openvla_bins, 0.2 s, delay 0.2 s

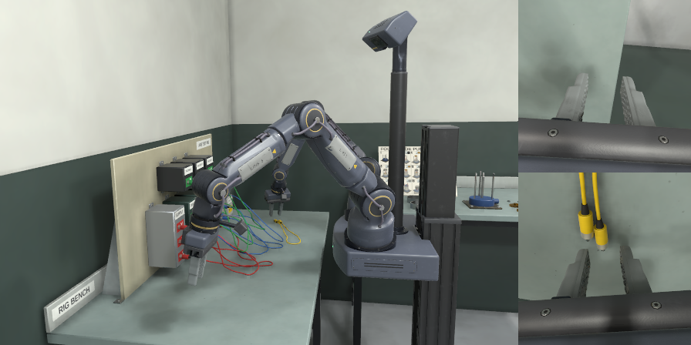R 76 191 2045, -9 87 49, -95 8 -31, 31. L -151 247 1036, -18 96 20, -20 16 -97, 34. Base. Camera 574, -2 -99 -16

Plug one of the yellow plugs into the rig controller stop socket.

129 137 128 128 128 128 58 128 128 128 128 128 128 79 128 128 128
